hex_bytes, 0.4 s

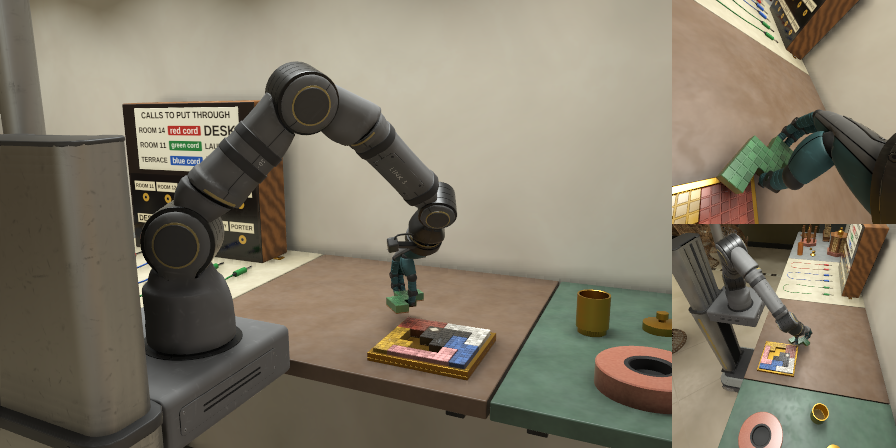R 120 383 1125, -1 100 0, -28 0 96, 46, tips 13 6 105, 20 65 105, 6 65 105. Base. Camera 1302, -1 21 98, 100 3 0

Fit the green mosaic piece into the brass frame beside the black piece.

8C25C17FA81E7FA4489E1800800800800800800800800800800800800
